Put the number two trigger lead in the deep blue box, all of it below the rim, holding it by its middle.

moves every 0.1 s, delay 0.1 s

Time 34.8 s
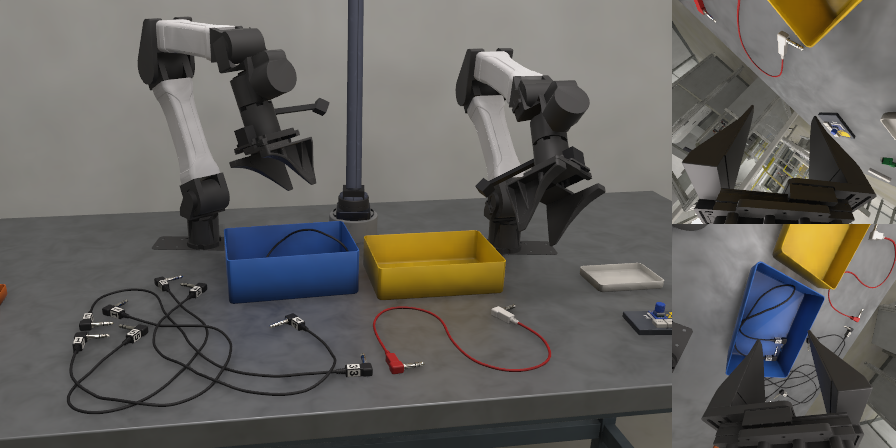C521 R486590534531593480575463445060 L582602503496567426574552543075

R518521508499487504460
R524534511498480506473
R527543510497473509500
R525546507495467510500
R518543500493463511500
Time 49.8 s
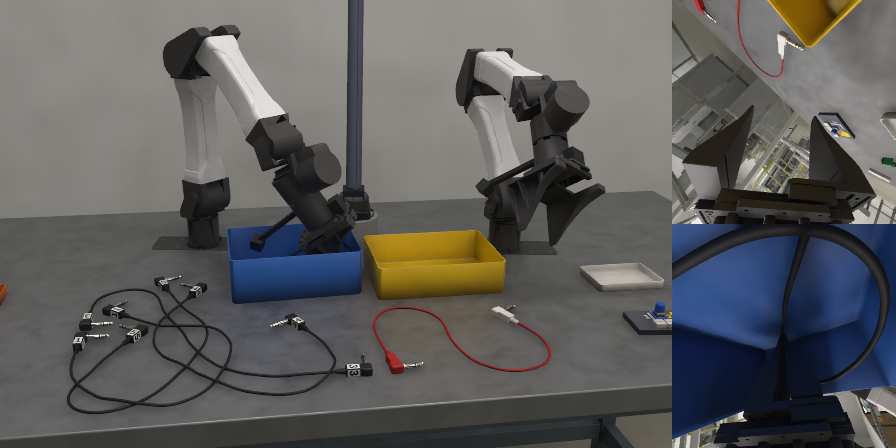C521 R502629523560580500502499600002 L582602503496567426574552543075

hold
hold
hold
hold
hold
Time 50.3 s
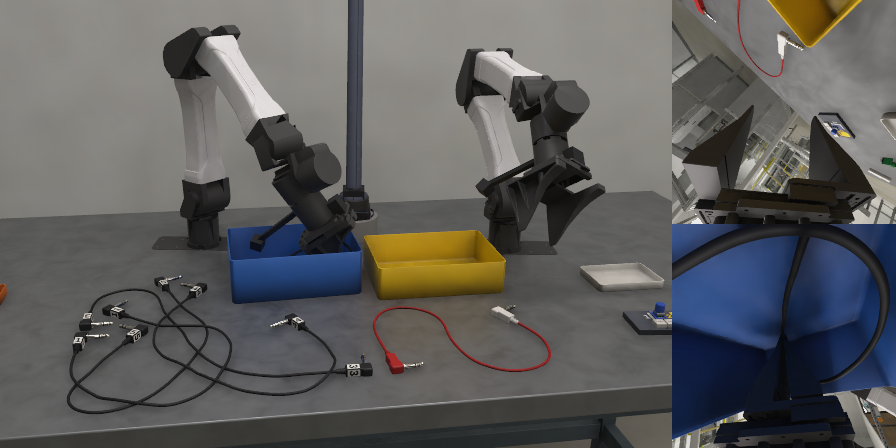C521 R502629523560580500502499600002 L582602503496567426574552543075

hold
hold
hold
hold
hold
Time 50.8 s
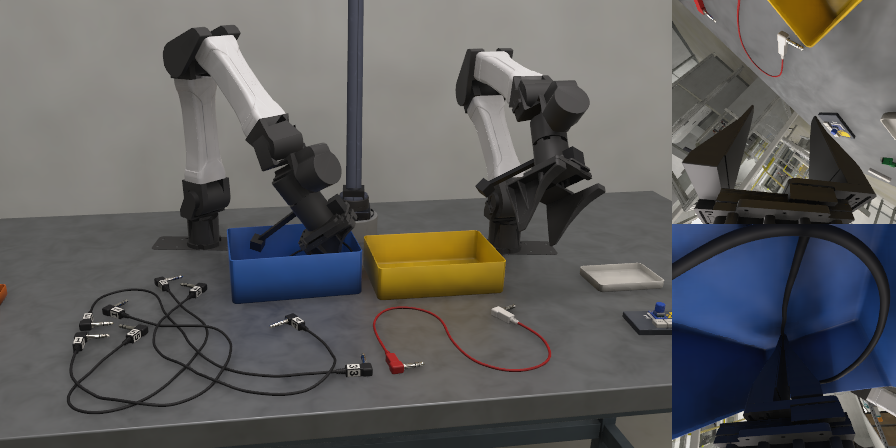C521 R502629523560580500502499600002 L582602503496567426574552543075

hold
hold
hold
hold
hold
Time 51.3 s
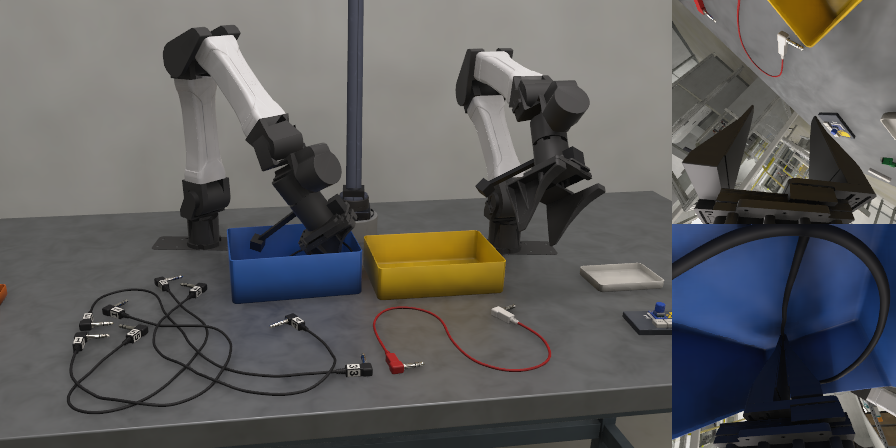C521 R502629523560580500502499600002 L582602503496567426574552543075

hold
hold
hold
hold
hold
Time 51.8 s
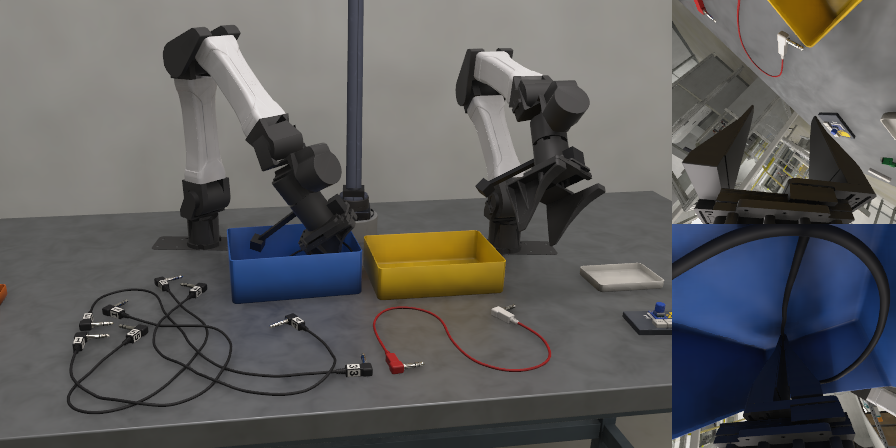C521 R502629523560580500502499600002 L582602503496567426574552543075

hold
hold
hold
hold
hold
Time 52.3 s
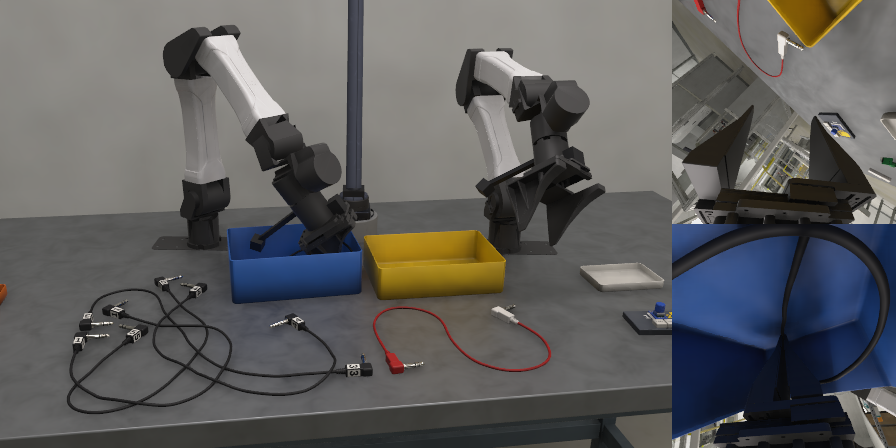C521 R502629523560580500502499600002 L582602503496567426574552543075

hold
hold
hold
hold
hold
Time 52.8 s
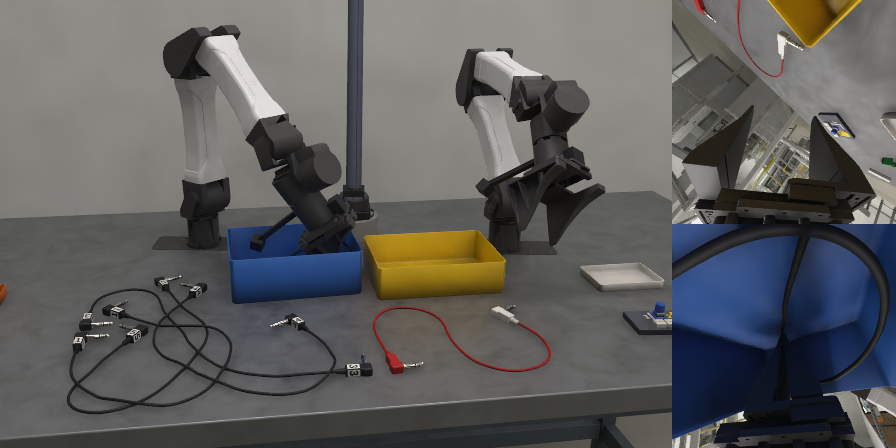C521 R502629523560580500502499600002 L582602503496567426574552543075

hold
hold
hold
hold
hold
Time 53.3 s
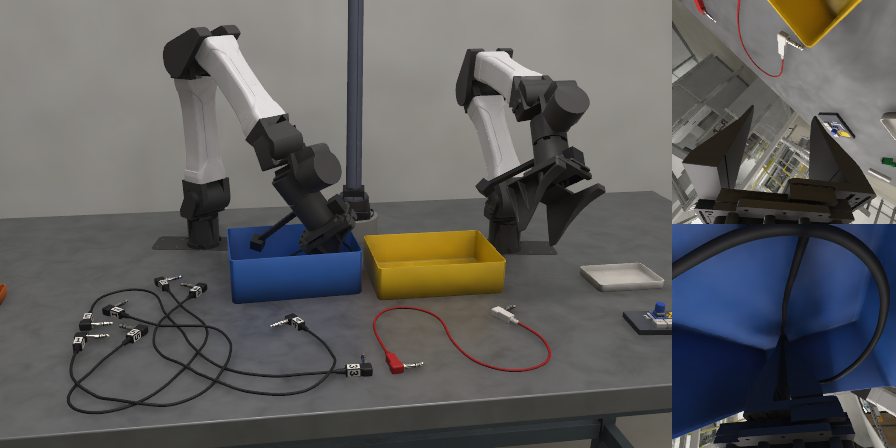C521 R502629523560580500502499600002 L582602503496567426574552543075

hold
hold
hold
hold
hold
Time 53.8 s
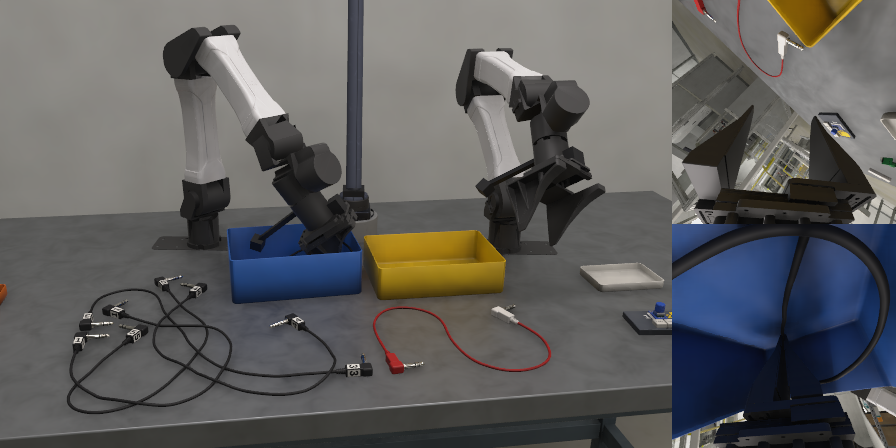C521 R502629523560580500502499600002 L582602503496567426574552543075

hold
hold
hold
hold
hold
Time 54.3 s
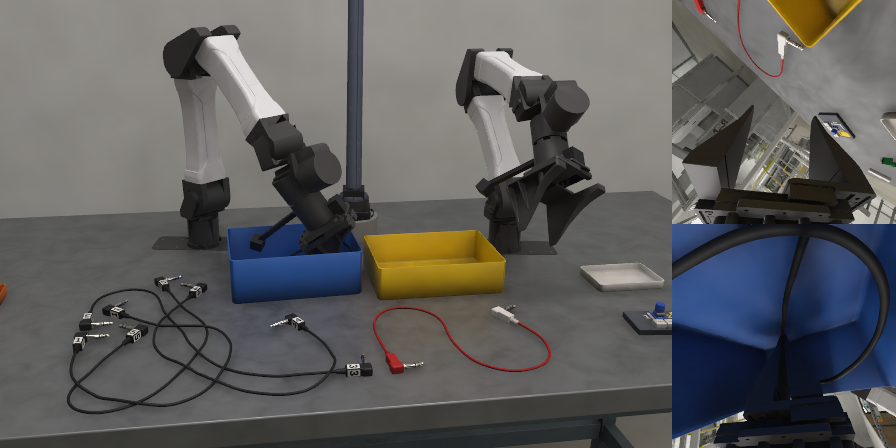C521 R502629523560580500502499600002 L582602503496567426574552543075

hold
hold
hold
hold
hold
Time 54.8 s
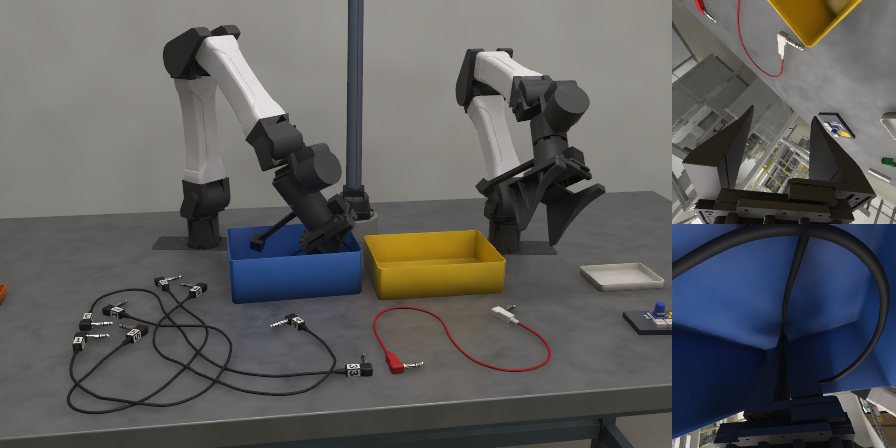C521 R502629523560580500502499600002 L582602503496567426574552543075

hold
hold
hold
hold
hold
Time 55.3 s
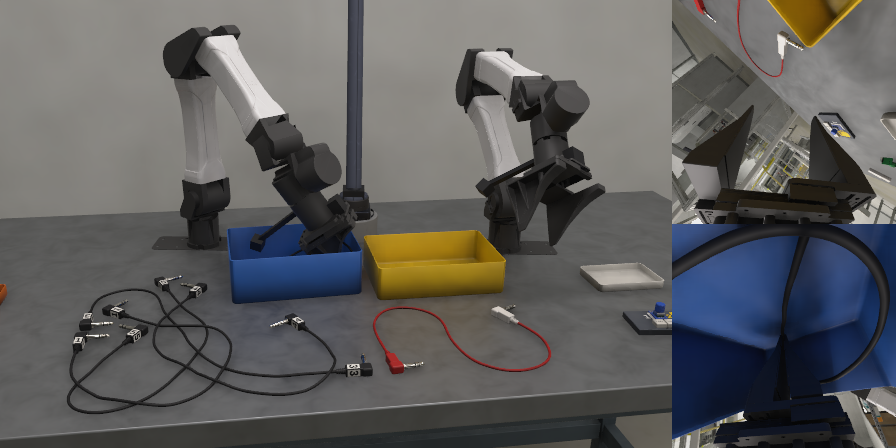C521 R502629523560580500502499600002 L582602503496567426574552543075

hold
hold
hold
hold
hold
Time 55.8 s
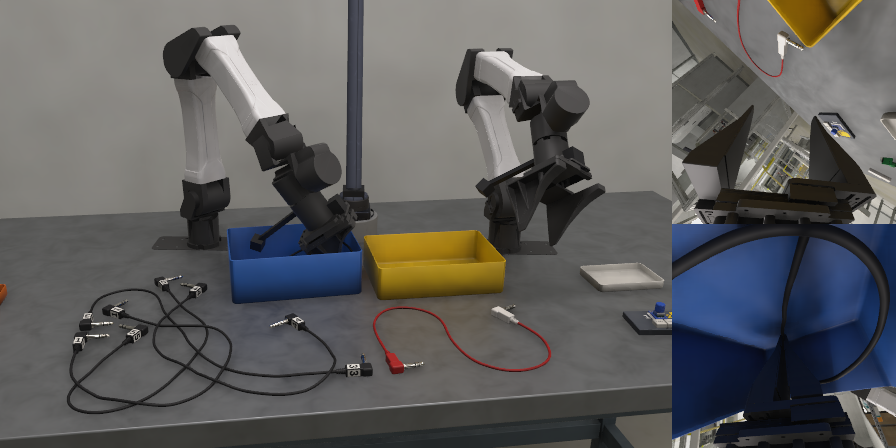C521 R502629523560580500502499600002 L582602503496567426574552543075

hold
hold
hold
hold
hold
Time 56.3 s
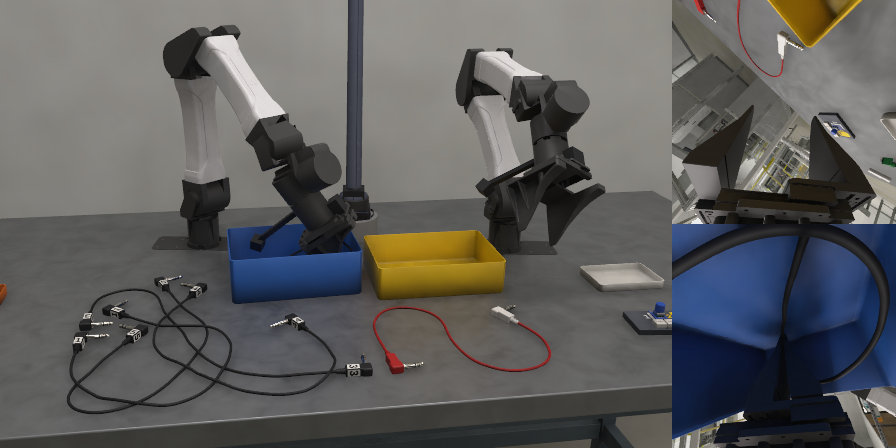C521 R502629523560580500502499600002 L582602503496567426574552543075

hold
hold
hold
hold
R496505505502499504500
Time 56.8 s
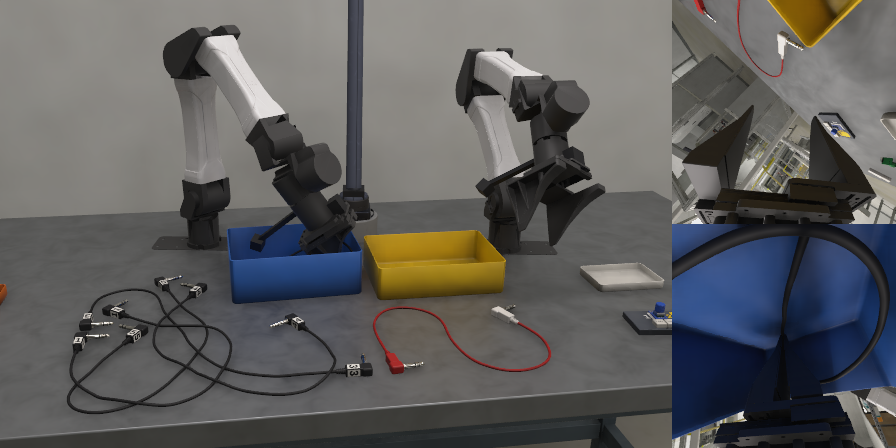C521 R502629523560580500502499600002 L582602503496567426574552543075

R495503505502499505500
R491499503501498509500
R488495500500497512500
R485494497498495514500
R483494495496495514500
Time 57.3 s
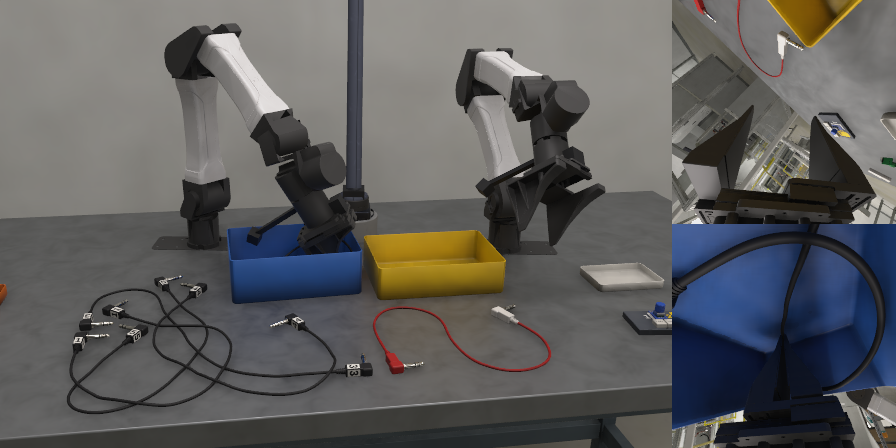C521 R500628524552586502500498600002 L582602503496567426574552543075

R480497494495494514500
R479500494495494514500
R479502495495494514500
R480502496496495513500
R483501497497496511500
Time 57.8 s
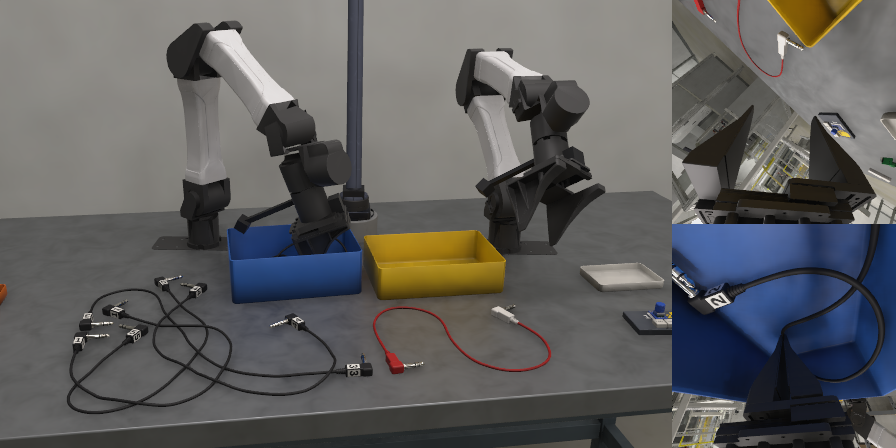C521 R492627521535594498491505599002 L582602503496567426574552543075

R487501498498497508500
hold
hold
hold
hold
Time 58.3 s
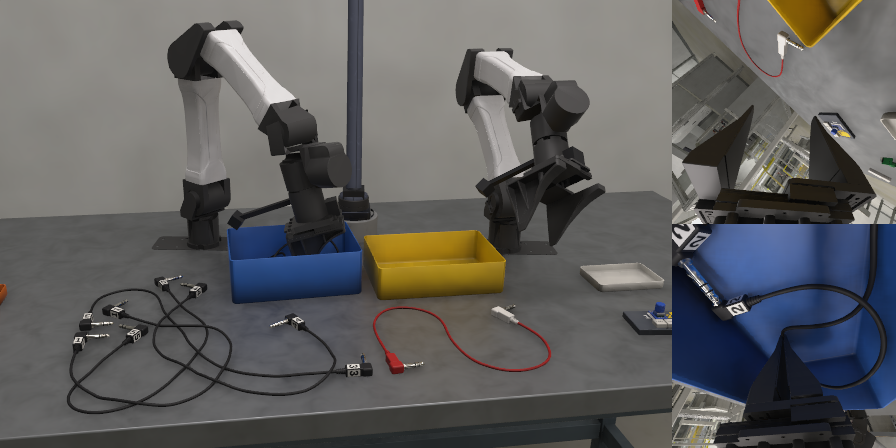C521 R488627520527596496488507599002 L582602503496567426574552543075

hold
hold
hold
hold
hold
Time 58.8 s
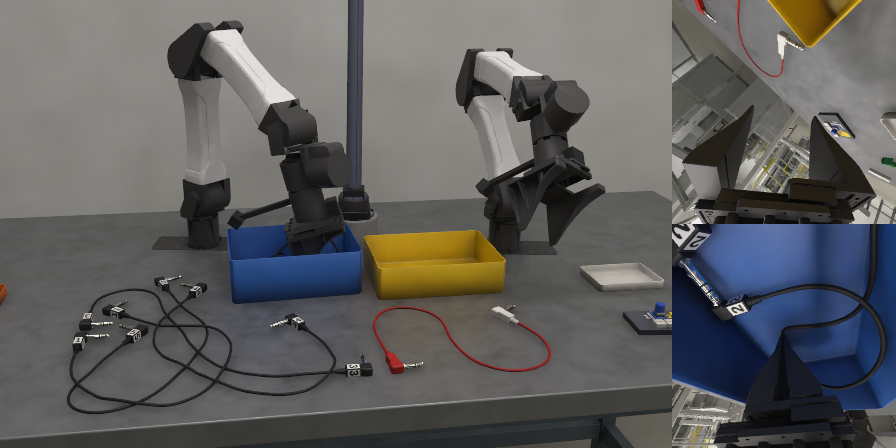C521 R488627520528596496488507599002 L582602503496567426574552543075

hold
hold
hold
hold
hold
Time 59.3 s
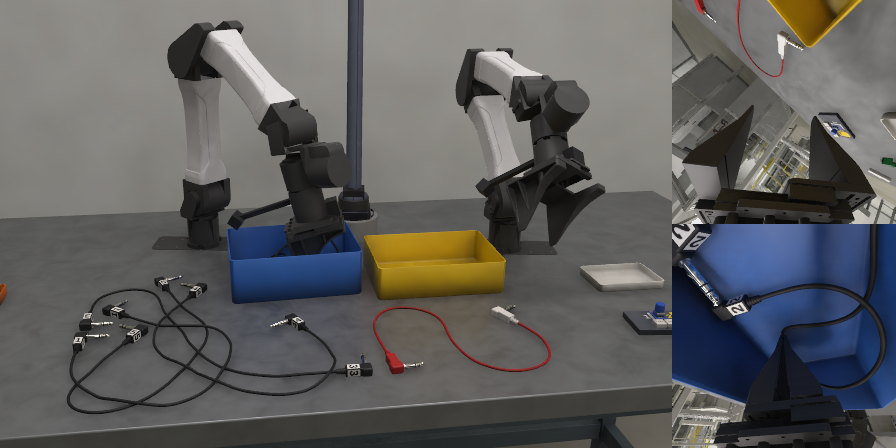C521 R488627520528596496488507599002 L582602503496567426574552543075

hold
hold
hold
hold
hold
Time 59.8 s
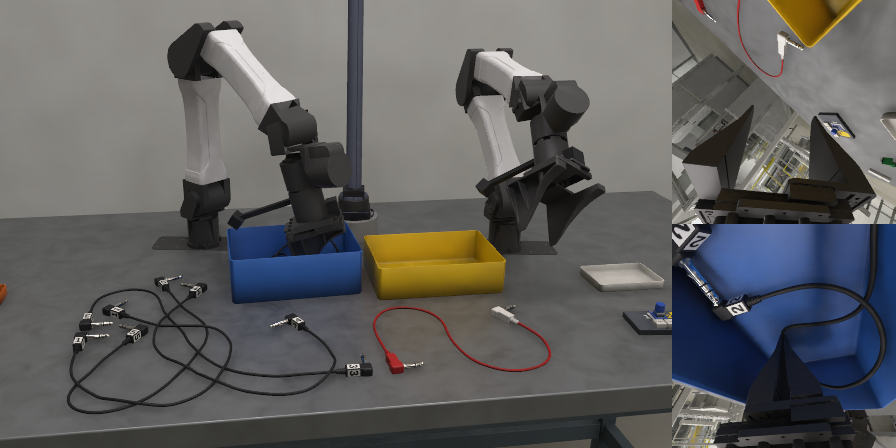C521 R488627520528596496488507599002 L582602503496567426574552543075

hold
hold
hold
hold
hold
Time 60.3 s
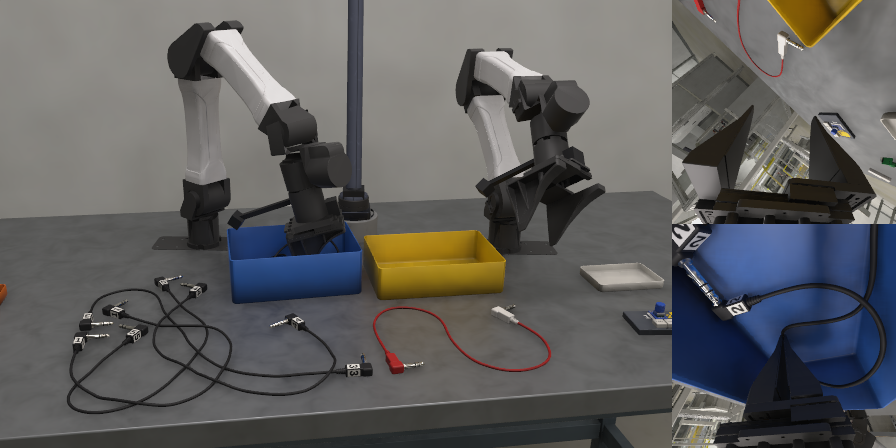C521 R488627520528596496488507599002 L582602503496567426574552543075

hold
hold
R498500502501499501520
hold
hold
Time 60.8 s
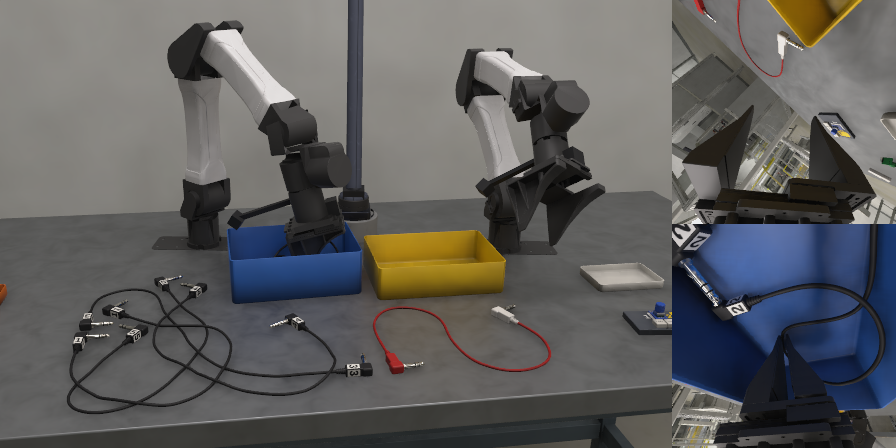C521 R488627520527596497487507599018 L582602503496567426574552543075

hold
hold
R500497501
R500493502
R500484502500500501503
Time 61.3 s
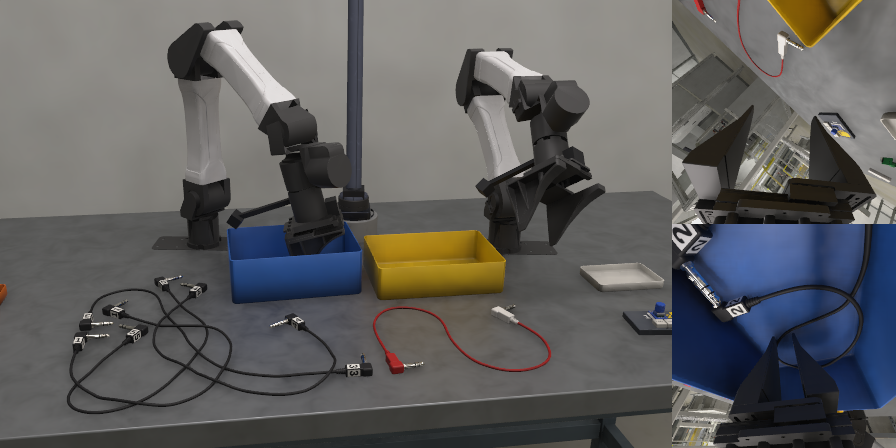C521 R488627520527596497487507599022 L582602503496567426574552543075

R500475502
R500467502499501499500
R499463503498502499500
R497460504497504500500
R496457506496506500506
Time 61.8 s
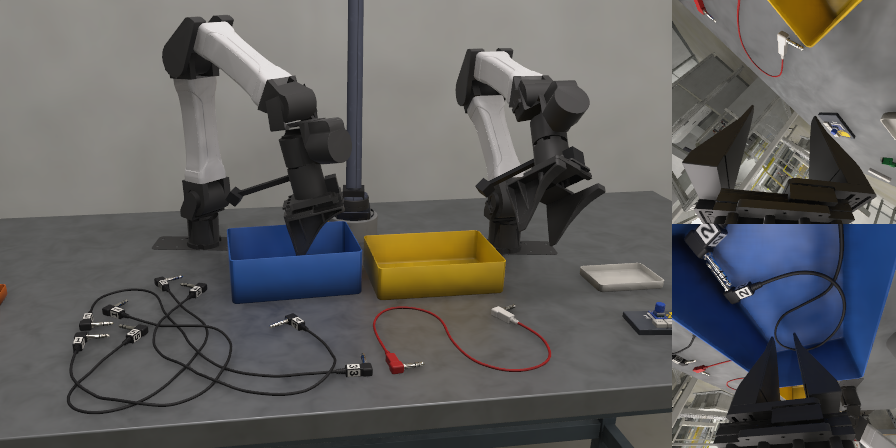C521 R487616521526596496488507599025 L582602503496567426574552543075

R492453509496511499500
R488450512496516498507
R483449513496522498500
R481450514496525498500
R482458512497523498500
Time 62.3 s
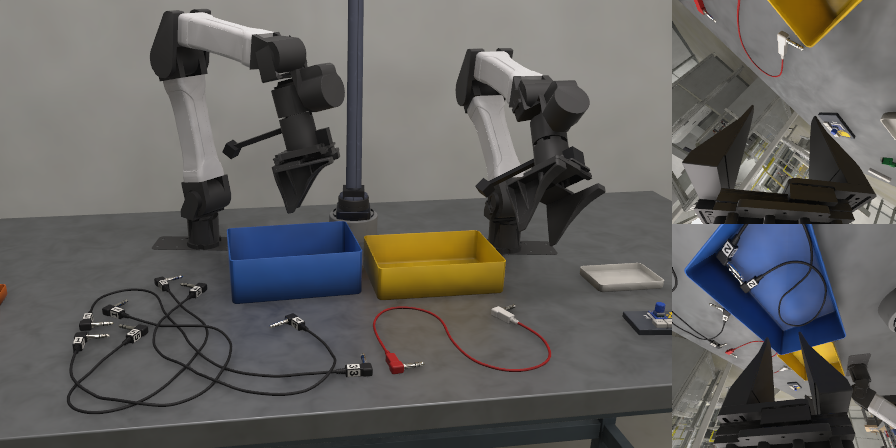C521 R483596525526595485510513599038 L582602503496567426574552543075

R486468510498517498500
R491481506499510499500
R495490503500505500503
R498496501
hold
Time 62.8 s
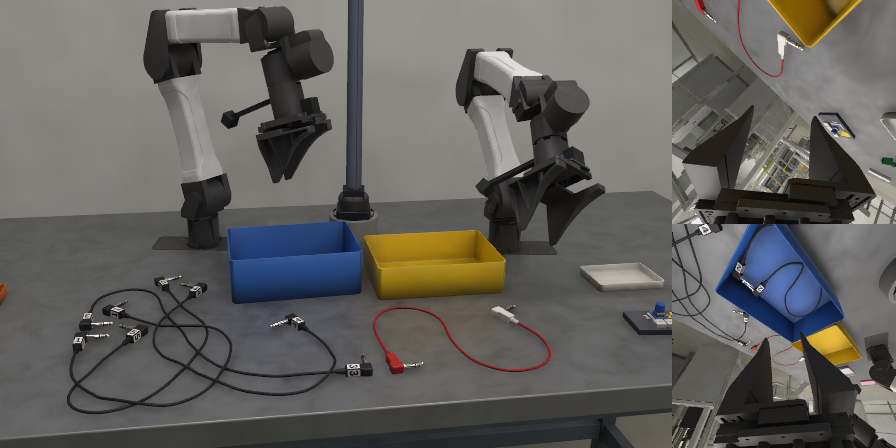C521 R478586528523595479529514595041 L582602503496567426574552543075

R500498500
hold
hold
R500498500499500500500
hold
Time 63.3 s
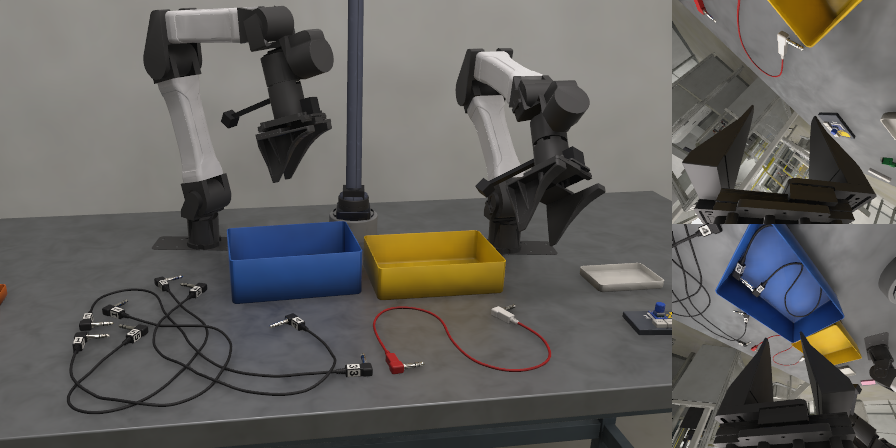C521 R478586529524595479529514595041 L582602503496567426574552543075

hold
hold
hold
hold
hold
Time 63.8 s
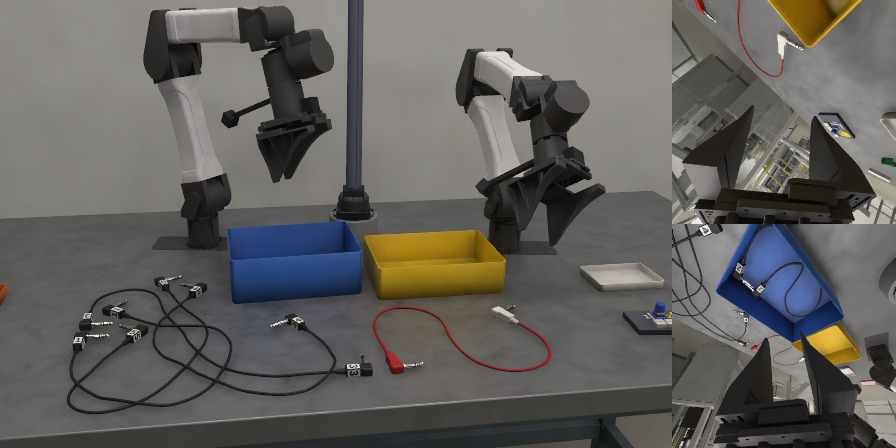C521 R478586529523595479529514595041 L582602503496567426574552543075

hold
hold
hold
hold
hold
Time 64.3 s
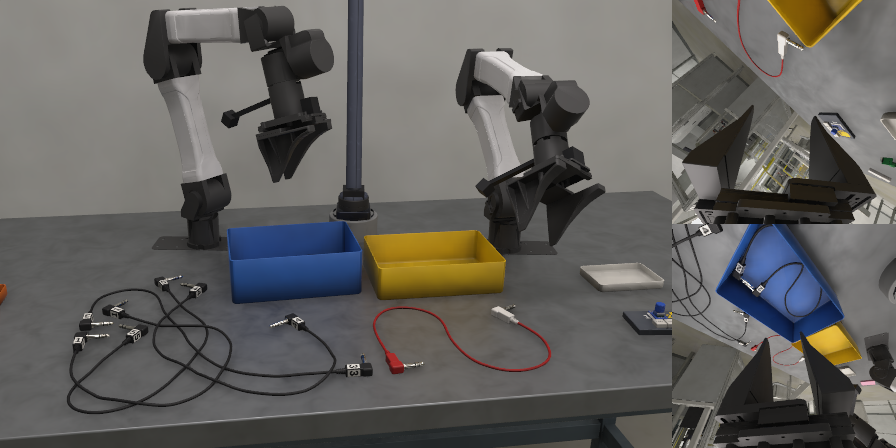C521 R478586529523595479529514595041 L582602503496567426574552543075

hold
hold
hold
hold
hold
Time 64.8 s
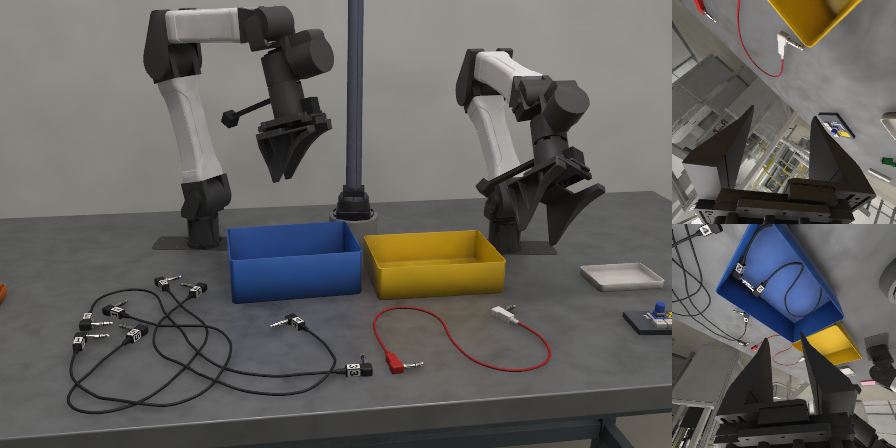C521 R478586529523595479529514595041 L582602503496567426574552543075

hold
hold
hold
hold
hold
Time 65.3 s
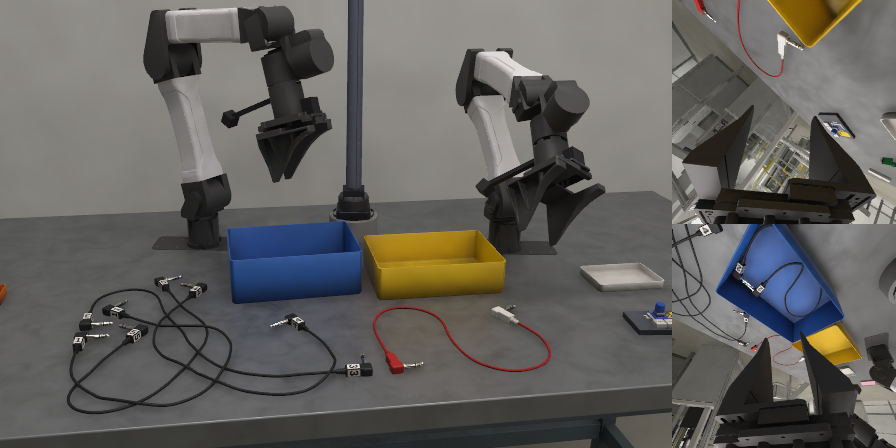C521 R478586529523595479529514595041 L582602503496567426574552543075

hold
hold
hold
hold
hold
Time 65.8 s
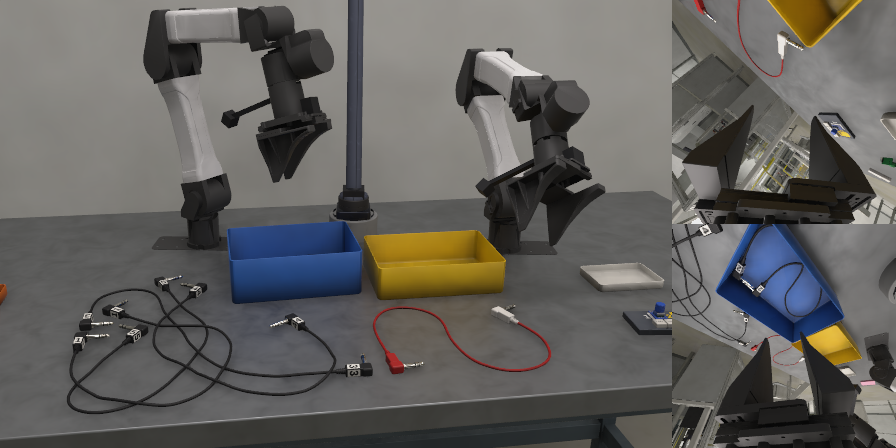C521 R478586529523595479529514595041 L582602503496567426574552543075

hold
hold
hold
hold
hold
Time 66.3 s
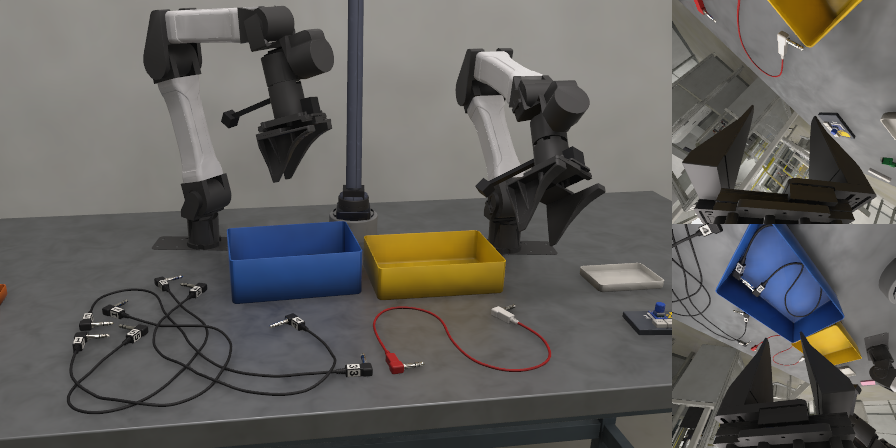C521 R478586529523595479529514595041 L582602503496567426574552543075

done
